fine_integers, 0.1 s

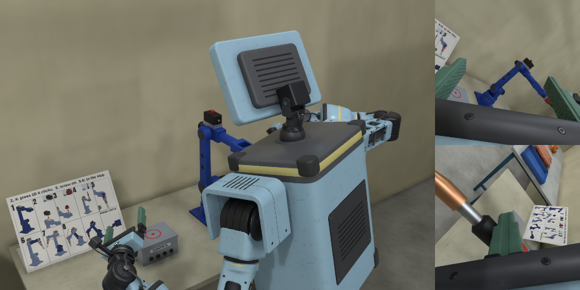R 298 -280 443, 26 85 -47, 54 27 79, 0. L 407 302 416, 66 -72 19, -68 -47 57, 110. Base. Camera -490 1024 1133, 56 -73 -39, -80 -61 -1
29751,-28037,44280,-9694,-24361,-15795,0,40710,30202,41635,15229,-1641,13957,11000,0,0,0

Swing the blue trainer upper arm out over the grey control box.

28749,-28035,40790,-9652,-24335,-15582,17,40642,30116,41729,15257,-1666,13959,11000,-1,2,-2
